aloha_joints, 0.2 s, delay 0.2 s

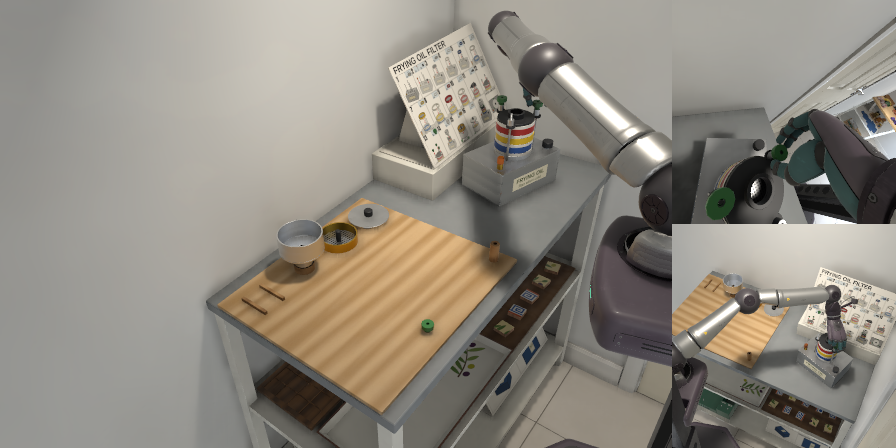R joints 43 74 -50 31 11 85 90, 354 -615 1112, 0 0 -100, -89 -45 0, 26, tips 16 25 124, 24 66 125, 6 67 125, -10 41 57, -22 42 52. Torso joints 835. Base. Camera 198 854 1769, 39 -71 -59, -90 -42 -8
[0.750, 1.290, -0.880, 0.538, 0.192, 1.476, 1.578, 0.27, 0.016, 0.025, 0.124, 0.024, 0.066, 0.125, 0.006, 0.067, 0.125, -0.010, 0.041, 0.057, -0.022, 0.042, 0.052, 0.835, 0.000, 0.000, 0.000]

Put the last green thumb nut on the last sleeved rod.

[0.645, 1.036, -0.746, 1.069, 0.127, 0.795, 0.941, 0.31, 0.015, 0.024, 0.124, 0.024, 0.069, 0.126, 0.006, 0.069, 0.125, -0.010, 0.040, 0.063, -0.022, 0.040, 0.054, 0.835, 0.000, 0.000, 0.000]
